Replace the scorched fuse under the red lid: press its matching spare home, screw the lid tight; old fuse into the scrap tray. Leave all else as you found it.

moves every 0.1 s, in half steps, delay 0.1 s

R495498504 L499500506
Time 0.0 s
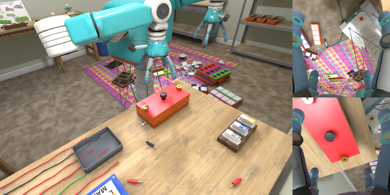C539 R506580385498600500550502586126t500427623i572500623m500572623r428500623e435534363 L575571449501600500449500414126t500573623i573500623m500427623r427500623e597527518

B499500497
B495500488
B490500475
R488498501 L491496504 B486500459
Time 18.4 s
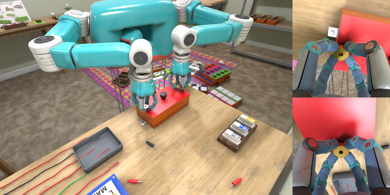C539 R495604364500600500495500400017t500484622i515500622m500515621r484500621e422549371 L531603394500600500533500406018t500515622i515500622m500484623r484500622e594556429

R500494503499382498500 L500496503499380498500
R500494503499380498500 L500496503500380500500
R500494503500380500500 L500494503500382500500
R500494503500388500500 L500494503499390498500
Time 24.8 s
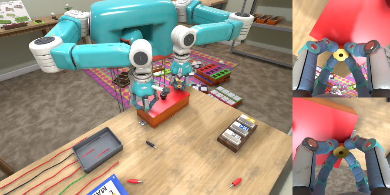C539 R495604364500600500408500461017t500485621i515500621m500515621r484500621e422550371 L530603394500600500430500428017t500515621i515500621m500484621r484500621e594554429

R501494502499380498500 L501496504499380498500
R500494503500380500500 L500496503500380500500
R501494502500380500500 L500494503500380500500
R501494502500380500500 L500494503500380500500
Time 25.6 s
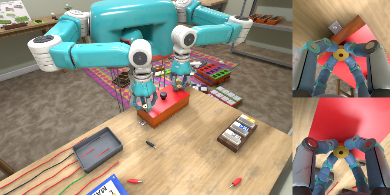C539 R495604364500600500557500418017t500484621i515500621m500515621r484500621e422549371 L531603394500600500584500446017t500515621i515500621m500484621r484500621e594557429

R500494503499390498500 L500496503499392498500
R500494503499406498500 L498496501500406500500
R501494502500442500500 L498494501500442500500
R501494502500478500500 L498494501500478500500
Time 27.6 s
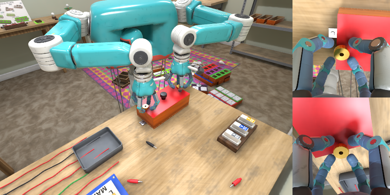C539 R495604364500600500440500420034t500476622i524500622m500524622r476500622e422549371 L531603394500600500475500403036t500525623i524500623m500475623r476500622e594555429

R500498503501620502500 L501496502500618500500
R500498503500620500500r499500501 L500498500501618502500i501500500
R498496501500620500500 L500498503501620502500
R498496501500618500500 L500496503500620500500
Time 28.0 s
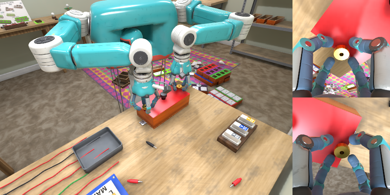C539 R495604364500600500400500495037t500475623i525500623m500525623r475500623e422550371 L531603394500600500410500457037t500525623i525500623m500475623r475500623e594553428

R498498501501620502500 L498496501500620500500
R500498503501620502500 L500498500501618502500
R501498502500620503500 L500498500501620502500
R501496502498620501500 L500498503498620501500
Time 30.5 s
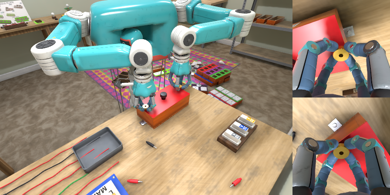C539 R495605364500600500555500584017t500485622i516500622m500516621r485500621e422552371 L531604394500600500518500598018t500515621i516500621m500484622r485500622e594551428

R500494503499380498500t500527480i463500468m500464469r536500469 L501494502498380501500
R500494503500380500500t500528479i462500466m500463467r538500467 L501494502499380498500
R500494503500380500500 L500494503499380498500
R500494503499380498500 L501494502499380498500t500476483i466500474m500534473r533500474
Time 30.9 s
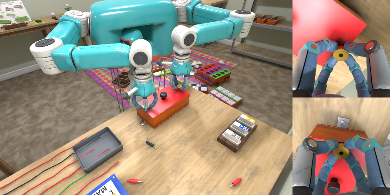C539 R495605364499600500470500595017t500485621i515500622m500516621r485500621e422551371 L530604394500600500436500577018t500515621i516500622m500484622r485500622e594552428

R500494503500380497500 L501494502500378500500t500477484i467500475m500533474r533500475
R501494502500380500500 L501494502500380500500t500477485i468500476m500532476r532500476
R501494502500380500500 L501494502499380498500t500475482i465500472m500536471r535500472
R500492503499378498500 L501494502499380498500t500472479i462500467m500538466r538500467
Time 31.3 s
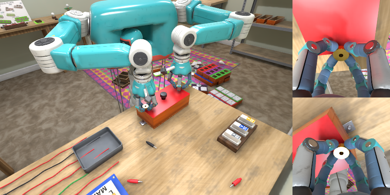C539 R495604364499600500407499537017t500485621i515500622m500516621r485500621e422550371 L530604394499600500400499498018t500515621i516500622m500484622r485500622e594553428

R500494503500378497500t500529477i461500464m500461464r539500464 L501494502499380498500t500471477i461500464m500539463r539500464
R501494502499380498500 L500494503499380498500t500473479i463500468m500538467r537500467
R501494502499380498500 L500494503500380500500i463500467m500538466r538500467
R501494502499378498500 L500494503500378500500t500473480i463500468m500538467r537500468
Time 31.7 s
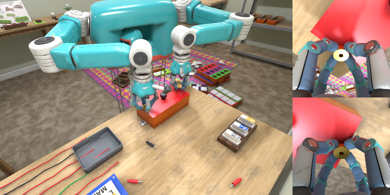C539 R495604364500600500413500451017t500485621i515500621m500516621r485500621e422550371 L530604394500600500438500421017t500515621i515500621m500484622r485500621e594554429

R501492502500380500500 L500494503500380500500t500478486i469500477m500532476r532500477
R501492502500380500500 L500494503499380498500t500479487i471500479m500531478r530500479
R501494502499382498500 L500494503499382498500
R501494502500380497500 L500494503500380500500t500479486
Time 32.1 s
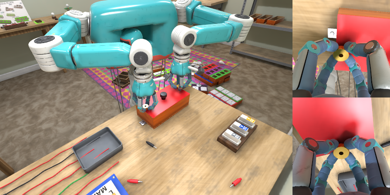C539 R495604364499600500483500401017t500485621i515500621m500515621r485500621e422549371 L531603394500600500522500402018t500515622i516500622m500484622r484500622e594556429

R501494502500380500500 L500494503500380500500
R501492502500380500500 L500494503500380500500
R501492502499380498500 L500494503500380500500
R501494502499388498500 L500494503500390500500
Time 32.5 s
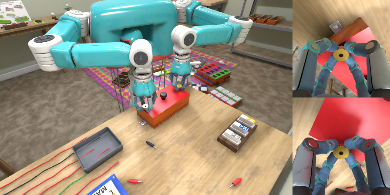C539 R495604364500600500566500425017t500485621i515500621m500515621r485500621e422549371 L531603394500600500589500455018t500515622i516500622m500484622r484500622e594558429

R501494502499406498500 L500494503499406498500
R501492502500442500500 L500494503499442498500
L498494501500478500500
hold
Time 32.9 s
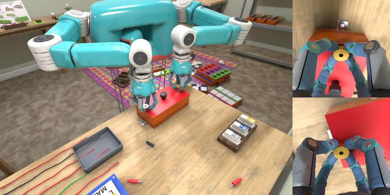C539 R494604364500600500596500471017t500485621i515500621m500515621r485500621e422548371 L531603394500600500600500509018t500515622i516500622m500484622r484500622e594559429

hold
R501494502500502500500t500516490i476500485m500477485r524500485 L500494503500502500500t500488494i483500491m500517491r517500491
R501494502500506500500t500499500i499500500m500499500r501500500 L500494503500506500500t500499500i499500500m500501500r501500500
R501494502499510498500t500499500i501500500m500501500r499500500 L498496501500510500500t500502500i501500500m500499500r499500500
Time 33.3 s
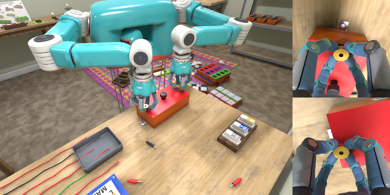C539 R495604364499600500596501471018t500484622i516500622m500515621r484500622e422548371 L531603394500600500600500509019t500516622i516500622m500483622r484500622e594559429

R500494503499520498500t500498500i502500500m500502500r498500500 L500496503500520500500t500503500i502500500m500498500r498500500
R500496503500552500500t500498499i503500499m500503499r497500499 L500496503500550500500t500503499i503500499m500497499r497500499
R500496503501584502500t500496500i505500500m500505500r495500500 L500498503500584500500t500503499i503500499m500497499r497500499
R500498503501606502500t500495500i506500500m500506501r494500500 L500498503500606500500
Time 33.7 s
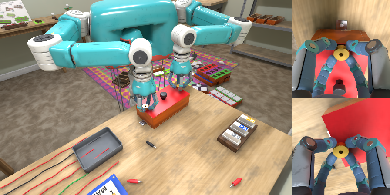C539 R495604364500600500584500445025t500480622i519500622m500518621r481500622e422548371 L531603394500600500598500481026t500519622i519500622m500481622r481500622e594558429

R498498501500616500500t500496501i505500501r495500501 L500498503500616500500t500502501i503500501m500497501r497500501
R498498501500618500500 L500496500500618500500t500503501i503500501m500497501r497500501
R498498501501620502500m500502501 L500496500500618500500i503500501m500497501r497500501
R500498503501622502500 L500498503501620502500t500502501
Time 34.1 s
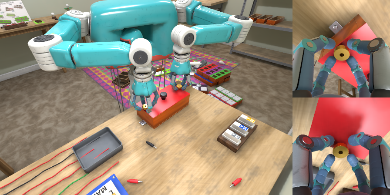C539 R495604364500600500514500401034t500476623i524500623m500523622r476500623e422549371 L531603394500600500551500414032t500523622i522500622m500477622r478500623e594556429

R500498503500620500500 L500498503501620502500
R498496501500620500500 L498496501500620500500
R498496501500618500500 L498496501500620500500r499500500
R498496501501620502500 L500498503500622500500
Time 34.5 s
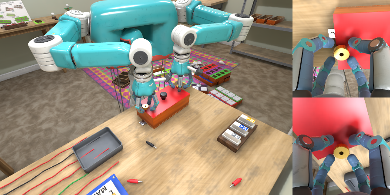C539 R495604364500600500432500427035t500476623i524500623m500524623r475500623e422549371 L530603394500600500465500406035t500524623i524500623m500476623r476500623e594554428

R500498503501620502500 L501498502500618500500
R500498503501622502500 L501496502500620503500
R500498503498620501500 L500496500501620502500
R500496500498620501500 L498498501500620500500
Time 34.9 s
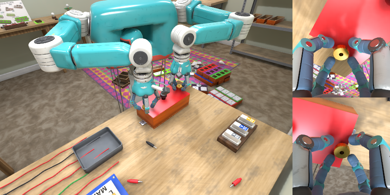C539 R495604364500600501400500506035t500476623i524500623m500524623r475500623e422550371 L531603394500600500405500468035t500524623i524500623m500476623r476500623e594553428

R498496501500620500500 L498498501500620500500
R498496501500620500500 L500496503501620502500
R500498503501620502500 L500496503501620502500
R501498502501618502500 L500498503500618500500
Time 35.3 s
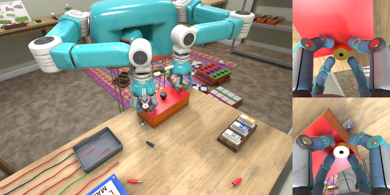C539 R495604364500600500442500581035t500476623i524500623m500524623r475500623e422550371 L531603394500600500415500553035t500524623i524500623m500476623r476500623e594552428

R500498500500620500500 L501498502500620500500
R498496501498622501500e498514501 L500496500501620502500
R500496503501620502500 L498496501501620502500
R500498503501620502500 L498498501498620501500
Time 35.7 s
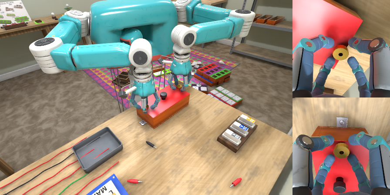C539 R495604364500600500527500596035t500476623i524500623m500524623r475500623e422552371 L531603394500600500487500599035t500524623i524500623m500476623r476500623e594551428

R500496500500618500500 L500498503498618501500
R501496502500610500500 L500496503500610500500
R500498503500594500500 L498496501500594500500
R500498503501558502500 L500498500500558500500
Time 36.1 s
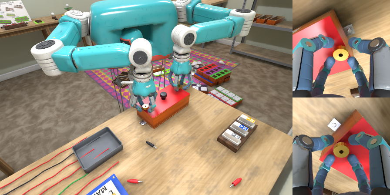C539 R495604364500600500589500546035t500476623i524500623m500524623r475500623e422553372 L531603394500600500565500576035t500524623i524500623m500476623r476500623e594550428

L501498502500522500500
R498496501500504500500
hold
hold
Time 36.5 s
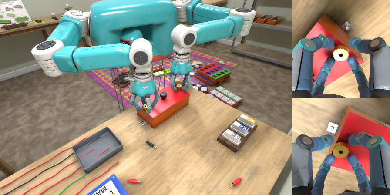C539 R495604364500600500596500529035t500476623i524500623m500524623r475500623e422553372 L531603394500600500577500564035t500524623i524500623m500476623r476500623e595550428

R501498502500496500500t500503500i497500500m500496500r504500500 L498498501500498500500t500495500i497500500m500503500r504500500
R501498502500494500500t500511500i489500500m500489500r511500500 L498498501500494500500t500490500i490500500m500510500r511500500
R500498503500490500500t500508497i488500495m500487495r512500495 L498496501500490500500t500491496i488500495m500512495r512500495
R500496503500480500500t500501500i498500500m500497500r502500500 L500496503500480500500t500497500i498500500m500502500r502500500
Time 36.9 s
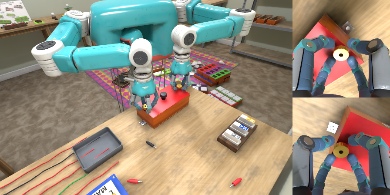C539 R495604364500600500595500532024t500481623i519500623m500519623r481500623e422554372 L531603394500600500575500566024t500518623i519500623m500481623r481500623e594550428

R500496503499448498500t500502499i497500499m500497499r503500499 L500496503500450500500t500496498i496500498m500505498r505500498
R500494503499416498500t500516493i479500489m500479489r522500489 L500494503499416498500t500483491i478500488m500523487r523500487
R498496501499394498500t500528482i463500472m500464472r537500472 L498496501499394498500t500472480i463500471m500538470r538500470
R500496500500384500500t500532475i459500462m500459461r541500461 L498496501500384500500t500469476i460500463m500541462r541500462
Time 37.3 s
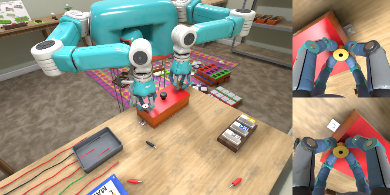C539 R495604364500600500571500571019t500483622i516500622m500515622r484500622e422553371 L531603394500600500539500592019t500515622i516500622m500483622r484500622e594550428

R501494502499382498500i460500463m500460462r540500463 L500494500500382500500r540500463
R501494502499380498500t500530476 L500494500500380500500i461500464m500540463
R501492502499378498500t500530477 L500494500499378498500
R501492502499380498500 L501494502499380498500
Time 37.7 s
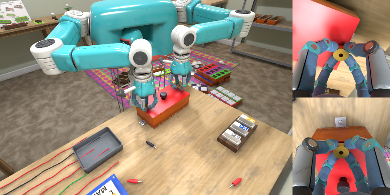C539 R495604364500600500491500600017t500484621i515500622m500515622r485500622e422552371 L530603394500600501454499589017t500515622i515500621m500484622r485500621e594551428

R501492502499380498500 L501494502499380498500
R501492502499380498500 L501494502499380498500
R501492502499378498500 L501492502499378498500
R501492502499380498500 L501492502499380498500
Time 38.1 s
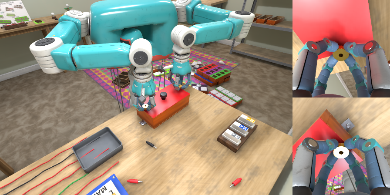C539 R494604364499600500417499556017t500484621i515500622m500515622r485500622e422551371 L530603394500600500402500521017t500515622i515500621m500484622r485500621e594552428

R501492502499380498500 L501492502499380498500
R501492502499380498500 L501492502499380498500
R501492502500380497500 L502492503499380498500
R501492502500380497500 L501494504498380501500
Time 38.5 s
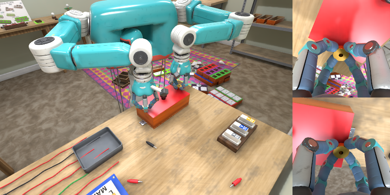C539 R494604364500600500404500471017t500484622i515500622m500515622r485500622e422550371 L531603394500600500422500437017t500514622i515500621m500484622r485500621e594553428

R501492502500380500500 L500498503498380501500
R500496503498382501500 L498498501500382500500
R497498502500380500500 L498496501502380499500
R497498502502378499500 L500496503500378497500
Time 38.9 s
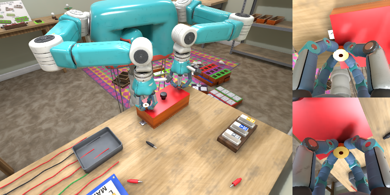C539 R495603364500600500462500407017t500484622i515500621m500515622r485500622e422549371 L531602394500600500500500400017t500514622i515500621m500484622r485500621e594555429

R500496503499380498500 L500496503499380498500
R501496502499380498500 L498496501499380498500
R498496501500380500500 L498496501500380500500
R498496501500382500500 L498498501500382500500
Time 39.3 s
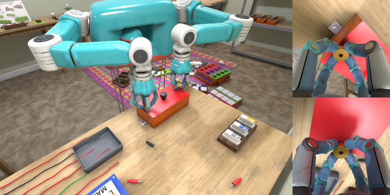C539 R495603364500600500548500412017t500484622i515500621m500515622r485500622e422548371 L531602394500600500577500437017t500514622i515500621m500484622r485500621e594556429

R498496501499390498500 L500498503500390500500
R500496503499404498500 L500496503499406498500
R500496503500442500500 L500496503499442498500
R501496502 L498496501500478500500
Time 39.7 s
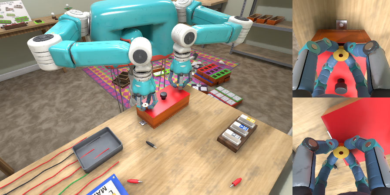C539 R495603364500600500595500468017t500484622i515500621m500515622r485500622e422548371 L531602394500600500600500505017t500514622i515500621m500484622r485500621e594557429

hold
R498498501500500500500
hold
R498494501 L501494502
